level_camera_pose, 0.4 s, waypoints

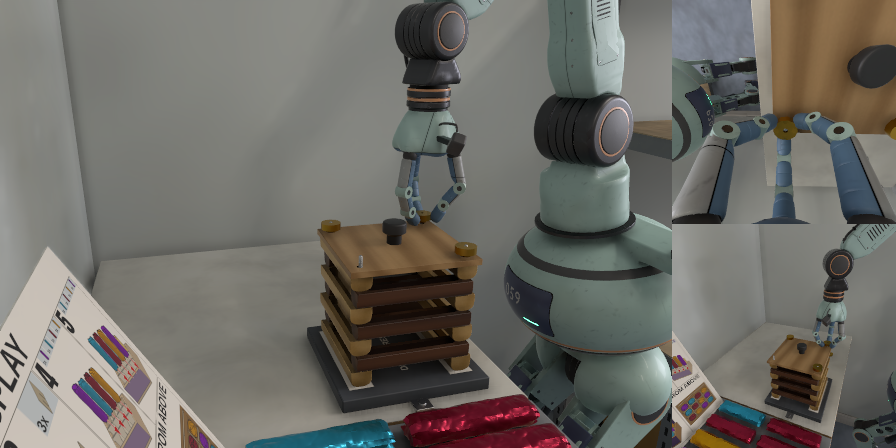R 127 247 824, 0 100 0, -97 0 24, 22, tips 0 -17 146, 16 11 148, -17 10 148. Base. Camera 444, 0 31 95, 100 0 0
R532562456500600500403500524022t500500500i500500500m500500500 B500500500

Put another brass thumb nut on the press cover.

R532562456500600500459500591007t500506497i488496495m510496496
